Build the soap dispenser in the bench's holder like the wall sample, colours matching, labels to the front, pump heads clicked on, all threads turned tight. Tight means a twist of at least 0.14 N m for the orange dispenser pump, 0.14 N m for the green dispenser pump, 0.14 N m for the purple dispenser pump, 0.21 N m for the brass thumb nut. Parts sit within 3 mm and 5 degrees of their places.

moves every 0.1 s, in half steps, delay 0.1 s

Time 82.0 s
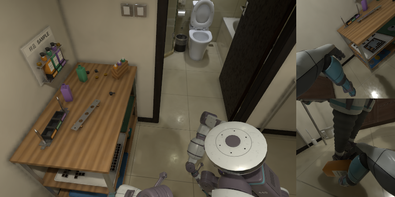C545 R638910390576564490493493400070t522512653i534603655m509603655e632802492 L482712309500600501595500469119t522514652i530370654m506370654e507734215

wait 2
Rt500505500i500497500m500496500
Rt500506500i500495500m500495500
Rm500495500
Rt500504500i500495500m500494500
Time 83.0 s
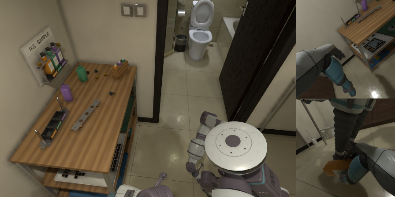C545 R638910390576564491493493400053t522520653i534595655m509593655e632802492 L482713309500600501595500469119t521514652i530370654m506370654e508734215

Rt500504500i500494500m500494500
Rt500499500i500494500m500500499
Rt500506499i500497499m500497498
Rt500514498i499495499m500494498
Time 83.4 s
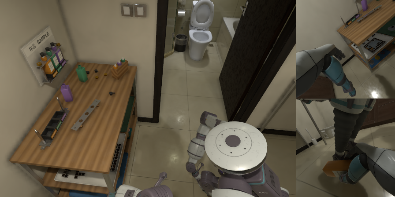C545 R638910390576564491493493400048t522521653i534588655m509589655e632802492 L482713309500600501595500469119t522514652i530370654m506370654e508734215

Rt501520497i499493498m500491498
hold
R497494501t501519497i499491498m500490498
R495480502
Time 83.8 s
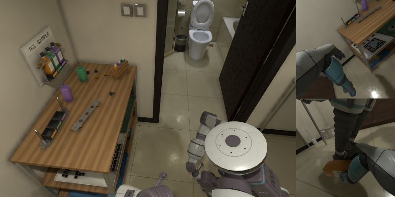C545 R638910390576565491493493400045t522523653i534589655m509588654e632802492 L482713309500600501595500469119t521514652i530370654m506370654e508734215

R486472503
R476470506
R469476508
R469476510
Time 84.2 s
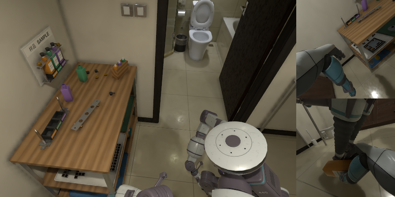C545 R635905391576565491493493400045t522523653i534588655m509588655e632799494 L482713309500600501595500469119t522514652i530370654m506370654e508734215

R475482506
hold
hold
R500500500
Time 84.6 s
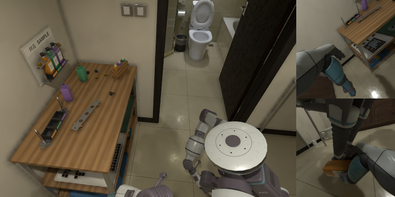C545 R631902392576565491493493400045t522523653i534588655m509588655e630798495 L482713309500600501595500469119t521514652i530370654m506370654e508734215

hold
R495498502
R476486506499502502500
R450470514499502504500e486480514
R425454520500502506500e480470520
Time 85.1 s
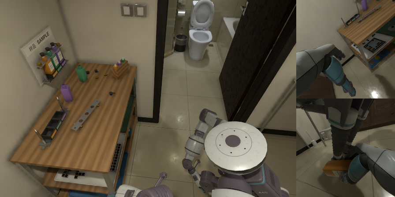C545 R628901393575565490492493401045t522523653i534588655m509588655e630797495 L482713309500600501595500469119t521514652i530370654m506370654e508734215

R410446525501502509500e477466522
R406442525500504511500e481464523
R406442524500504511500e482466521
R408440520500504513500e481468518
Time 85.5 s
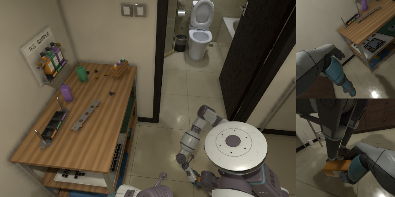C545 R610890398570570488491493401045t522523653i534588655m509588655e626791500 L482713309500600501595500469119t521514652i530370654m506370654e508734215

R406438519500504513500
R405434515499504515500
R404434512500504517500
R407432511502506518500
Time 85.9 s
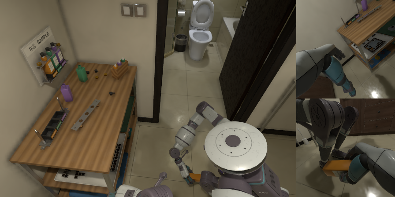C545 R591877401563577487489491401045t522523653i534588655m509588655e623784503 L482713309500600501595500469119t522514652i530370654m506370654e508734215

R409434510501506520500e482468515
R411434504501508520500e480468514
R413434500501508522500
R417434495503508522500
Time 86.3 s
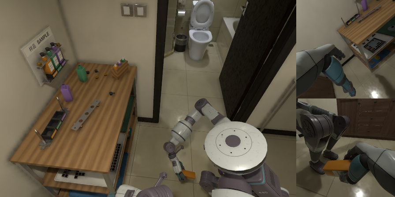C545 R572864402551585485486491401045t522523653i534588655m509588655e619778506 L482713309500600501595500469119t522514652i530370654m506370654e508734215

R421434495502506524500
R422434493504506525500
R421432490503508527500
R420430486505510527500e478476507
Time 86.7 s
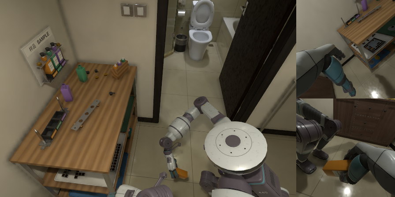C545 R555851401536592485483491402045t522523653i534588655m509588655e616774508 L482713309500600501595500469119t522514652i530370654m506370654e507734215

R421428482504510529500e476476506
R423428478506510532500e476478506
R426430475506510532500
R429430474506510532500
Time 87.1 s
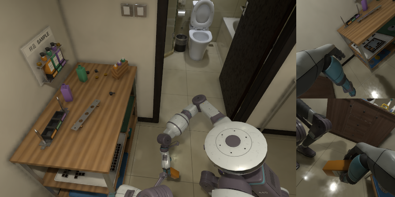C545 R538837397515598487478490403045t522523653i534588655m509588655e612770509 L482713309501600501595500469119t521514652i530370654m506370654e508734215

R427430472507510534500
R429428468508510537500
R426426463510512538500
R426424463512512538500e445498488
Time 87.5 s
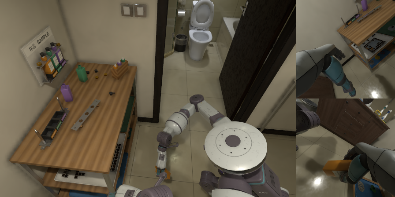C545 R523823391491599492474490404045t522523653i534588655m509588655e605768508 L482713309501600501595500469119t521514652i530370654m506370654e507734215

R424424462512512538500e438500484
R424424462512512538500
R425426460514512537500
R424428462516512538500
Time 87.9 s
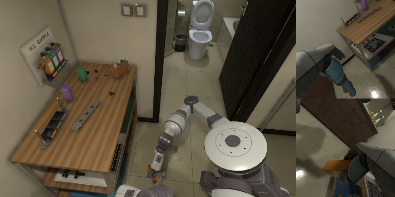C545 R507807384466594502468490406045t522523653i534588655m509588655e593769505 L482712309500600501595500469119t522514652i530370654m506370654e507734215

R426430463516510538500
R432436465513510535500
R443444469513510528500
R457460478510508520500
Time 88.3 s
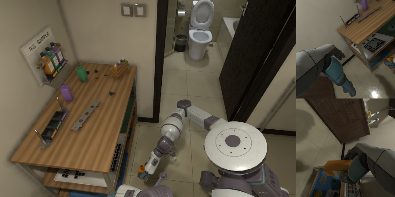C545 R492793377445583514463491407045t522523653i534588655m509588655e577772497 L482713309500600501595500469119t521514652i530370654m506370654e507734215

R469472485507504515500
hold
R494496498
hold
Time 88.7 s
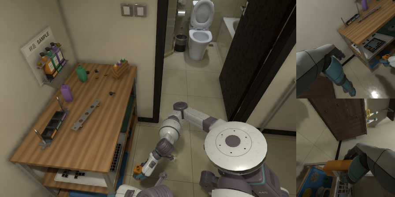C545 R486788375439577519461492408045t522523653i534588655m509588655e569773492 L482713309500600501595500469119t521514652i530370654m506370654e507734215

R500500500
R502500501502500501500
hold
R500500500
R500498500 L500498500
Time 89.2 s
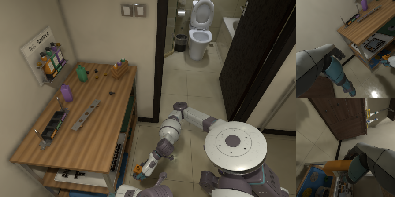C545 R486788375439577519462493408045t522523653i534588655m509588655e569773492 L482713309500600501595500469119t522514652i530370654m506370654e507734215

R500494500e501498498 L500494500e503496499
R500486500e504498495 L500488500e503488499
R501478498e507498492 L503478499e504480499
R501472498e510490491 L503472499e504474499
R501466498e512482491 L503464499e506468500
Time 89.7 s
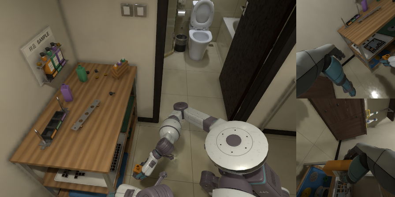C545 R486785375439577519462492408045t522523653i534588655m509588655e569772491 L482710309501600501595500469119t521514652i530370654m506370654e508732215

R500458500e512472491 L502458501e506460500
R500450500e512466491 L502450501501500503500e506456502
R502444501499500502500e512460491 L502444501e504454506
R500444500e512458491 L501444498e504454508
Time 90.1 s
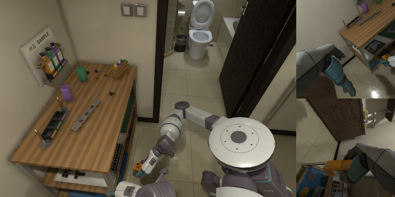C545 R486777375439577519462493408045t522523653i534588655m509588655e571767489 L482702309500600501595500469119t521514652i530370654m506370654e509724215

R500448500e512458491 L501448498e504454506
R500454500e512458491 L500454500e508454501
R500456500e512458491 L502458501e508456501
R500458500e513458492 L502460501e511458500
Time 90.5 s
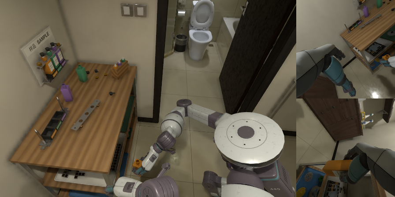C545 R486767375438576519462492408045t522523653i534588655m509588655e574759487 L482691308500600501595501469119t521514652i530370654m506370654e510715216

R500458500e513456492 L500458500e511456500
R500458500e515456493 L500458500e511456498
R500454500e513454492 L500456500e511456500
R500454500t502520496i500492499m499491497e513452492 L500454500e511454500
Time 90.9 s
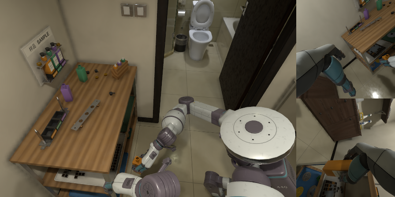C545 R486758375438576519462492408045t522523653i534588655m509588655e576750486 L482682308500600501595501469119t521514652i530370654m506370654e512707216

R500456500e513452494 L500454500e511452498
R500458500e513454494 L500458500e511456498
R502456501e511456493 L500456500e508456501
R500458500e511456493 L500458500e509458499
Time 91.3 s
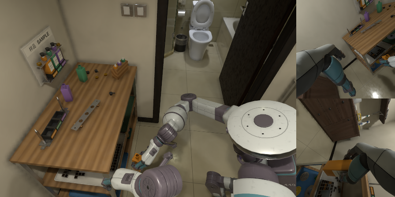C545 R486748375438576519462492408045t523523653i534589655m508588655e579739484 L482673309500600501595501469119t521514652i530370654m506370654e514695216

R500456500e509456493 L500456500e508456501
R500456500e509456493 L500456500e508458501
R500456500e508456495 L500456500e508456501
R500462500e508458495 L500462500e509460499
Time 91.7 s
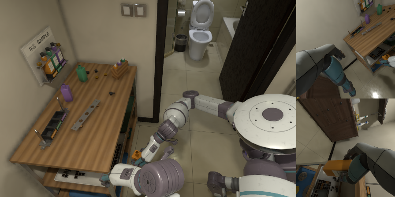C545 R486740375438576519462492408045t523523653i534589655m508588655e581732484 L482665309500600501595501469119t521514652i530370654m506370654e515689216

R500460500e508458495 L498462499e506462500
R500458500e506458494 L498460499e506460502
R500458500e506458494 L500458500e506460502
R500458500e506458494 L502458501e506460502
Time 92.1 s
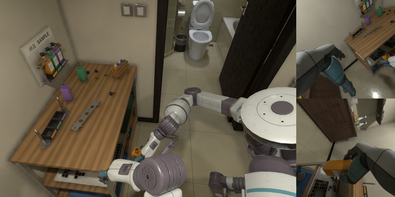C545 R486732375438576519462492408045t523523653i534589655m508588655e583724483 L482657308500600501595501469119t521514652i530370654m506370654e517681216

R500454500e504456495 L499454502e503456503
R500458500t500519496i499491498e504460495 L499458502e504460501
R500462500e504462495 L500462500e504462501
R500462500e504462495 L498462499e504464501
